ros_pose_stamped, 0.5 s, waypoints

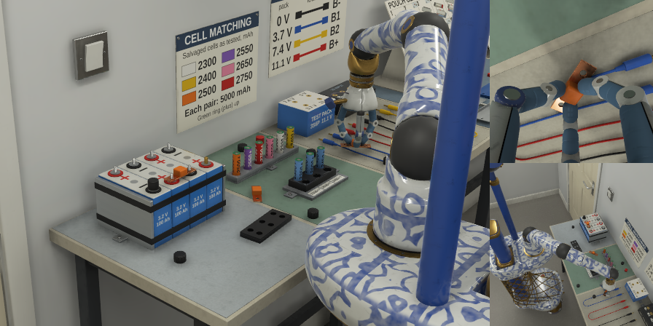R 464 -465 37, 1 0 -100, 62 -79 1, 18, tips 0 -15 145, 16 8 145, -16 8 145. Base. Camera -502 1179 853, 57 -70 -43, -77 -63 2
pose: {position: {x: 0.4642, y: -0.4654, z: 0.0371}, orientation: {x: 0.945, y: 0.328, z: 0.002, w: 0.002}}
gripper: {position: 0.0181}
thumb: {thumb_x: 0.0000, thumb_y: -0.0154, thumb_z: 0.1446}
index: {index_x: 0.0160, index_y: 0.0078, index_z: 0.1452}
middle: {middle_x: -0.0161, middle_y: 0.0078, middle_z: 0.1452}
base: {forward: 0.0000, left: 0.0000, turn_left: 0.000}

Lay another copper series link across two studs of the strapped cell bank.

pose: {position: {x: 0.4971, y: -0.3771, z: 0.1052}, orientation: {x: 0.911, y: 0.393, z: 0.053, w: 0.109}}
gripper: {position: 0.0034}
thumb: {thumb_x: 0.0000, thumb_y: -0.0019, thumb_z: 0.1372}
index: {index_x: -0.0050, index_y: -0.0026, index_z: 0.1324}
middle: {middle_x: 0.0049, middle_y: -0.0027, middle_z: 0.1324}
base: {forward: -0.0003, left: 0.0001, turn_left: 0.000}
